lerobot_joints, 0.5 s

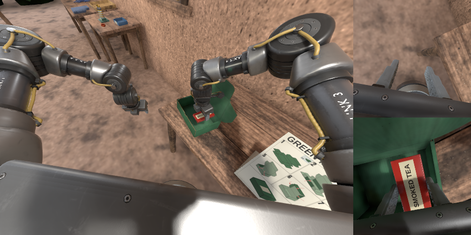R joints 103 -3 -124 90 -67 5 59, 536 -83 114, 13 -21 -97, -85 -53 0, 56. L joints 99 37 -120 121 -64 -27 -2, 509 268 112, 35 4 -93, 13 -99 1, 54. Torso joints 724. Base. Head 8 55. Camera 122 11 649, 57 8 -82, 14 -99 0
{"right_j1.pos": 102.5, "right_j2.pos": -2.6, "right_j3.pos": -124.4, "right_j4.pos": 90.1, "right_j5.pos": -67.3, "right_j6.pos": 5.2, "right_j7.pos": 59.1, "right_grip.pos": 51, "left_j1.pos": 99.4, "left_j2.pos": 36.9, "left_j3.pos": -120.4, "left_j4.pos": 120.8, "left_j5.pos": -63.7, "left_j6.pos": -26.6, "left_j7.pos": -2.0, "left_grip.pos": 49, "t1.pos": 723.9, "forward.pos": 0.0, "left.pos": 0.0, "turn_left.pos": 0.0, "pan.pos": 8.1, "tilt.pos": 54.9}

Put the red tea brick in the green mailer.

{"right_j1.pos": 97.6, "right_j2.pos": -3.5, "right_j3.pos": -126.5, "right_j4.pos": 87.2, "right_j5.pos": -65.5, "right_j6.pos": 1.8, "right_j7.pos": 58.3, "right_grip.pos": 48, "left_j1.pos": 99.4, "left_j2.pos": 36.9, "left_j3.pos": -120.4, "left_j4.pos": 120.9, "left_j5.pos": -63.7, "left_j6.pos": -26.7, "left_j7.pos": -1.9, "left_grip.pos": 49, "t1.pos": 723.9, "forward.pos": 0.0, "left.pos": 0.0, "turn_left.pos": 0.0, "pan.pos": 7.9, "tilt.pos": 54.9}
